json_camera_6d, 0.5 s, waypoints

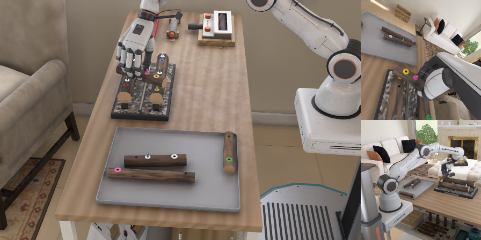R -145 -180 1763, -2 81 59, -46 52 -72, 31, tips 22 42 176, 30 94 178, 6 94 178, -17 92 173, -39 92 155. Base. Camera 1072, 2 -80 -60
{"arm": {"position": [-0.145, -0.180, 1.763], "rotation": [0.886, 0.290, -0.363, -0.464, 0.517, -0.720], "gripper": 0.031, "thumb": [0.022, 0.042, 0.176], "index": [0.030, 0.094, 0.178], "middle": [0.006, 0.094, 0.178], "ring": [-0.017, 0.092, 0.173], "little": [-0.039, 0.092, 0.155]}, "base": [0.000, 0.000, 0.000]}

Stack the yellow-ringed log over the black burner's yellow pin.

{"arm": {"position": [-0.145, -0.171, 1.770], "rotation": [0.886, 0.293, -0.360, -0.463, 0.512, -0.724], "gripper": 0.016, "thumb": [0.021, 0.077, 0.163], "index": [0.029, 0.073, 0.172], "middle": [0.006, 0.082, 0.174], "ring": [-0.017, 0.086, 0.171], "little": [-0.039, 0.092, 0.155]}, "base": [0.000, 0.000, 0.000]}
